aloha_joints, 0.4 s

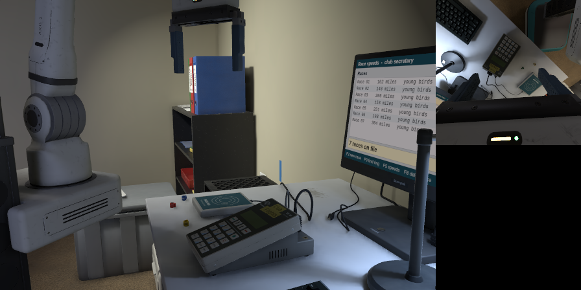R joints 91 5 101 0 73 -91, 54 -441 376, 0 0 -100, 0 100 0, 110. Torso joints 443. Camera -504 -784 351, 85 50 -18, 50 -87 -2
[1.585, 0.094, 1.765, 0.000, 1.282, -1.586, 1.00, 0.443]

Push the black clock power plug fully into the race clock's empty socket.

[1.479, 0.175, 1.739, 0.020, 1.227, -1.486, 0.64, 0.443]
